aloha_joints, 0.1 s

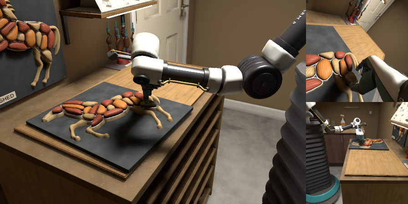R joints 28 2 73 -36 -104 91, 483 -352 74, 0 0 -100, -18 -98 0, 26, tips 15 18 125, 15 75 125, 7 43 74, -10 40 66, -22 39 59. Torso joints 443. Base. Camera 479 429 471, -1 -88 -47, -100 2 -1
[0.483, 0.032, 1.277, -0.631, -1.822, 1.593, 0.27, 0.015, 0.018, 0.125, 0.015, 0.075, 0.125, 0.007, 0.043, 0.074, -0.010, 0.040, 0.066, -0.022, 0.039, 0.059, 0.443, 0.000, 0.000, 0.000]

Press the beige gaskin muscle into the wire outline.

[0.499, 0.062, 1.249, -0.603, -1.807, 1.592, 0.27, 0.015, 0.018, 0.125, 0.015, 0.074, 0.125, 0.007, 0.043, 0.074, -0.010, 0.040, 0.066, -0.021, 0.039, 0.059, 0.443, 0.000, 0.000, 0.000]
